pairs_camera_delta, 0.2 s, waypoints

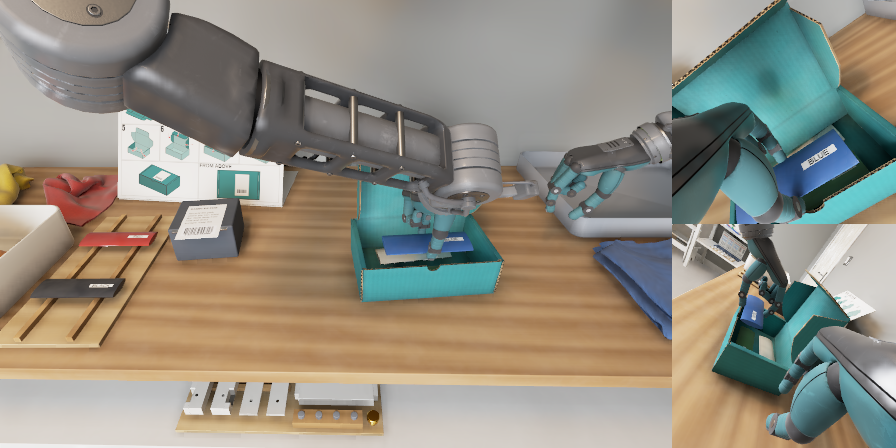R 389 -26 650, -24 78 58, -95 -30 2, 14, tips 15 27 124, 15 67 125, 7 43 74, -10 40 66. L 147 26 615, 1 79 62, 8 62 -78, 26, tips 15 -19 125, 15 -76 125, 6 -44 67, -10 -41 59. Base. Camera 471, -1 -83 -55

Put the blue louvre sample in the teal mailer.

R: position x=+0 y=+0 z=+0 grip=+1 thumb thumb_x=+0 thumb_y=+0 thumb_z=+1 index index_x=+0 index_y=+0 index_z=+0 middle middle_x=+0 middle_y=+0 middle_z=+0 ring ring_x=+0 ring_y=+0 ring_z=+0 | L: position x=+4 y=+0 z=+1 rotation rx=+0.1 ry=+0.5 rz=+0.1 grip=-15 thumb thumb_x=+0 thumb_y=-6 thumb_z=-2 index index_x=+1 index_y=+6 index_z=-1 middle middle_x=+0 middle_y=+0 middle_z=+0 ring ring_x=+0 ring_y=+0 ring_z=+0 | base forward=+0 left=+0 turn_left=+0.0
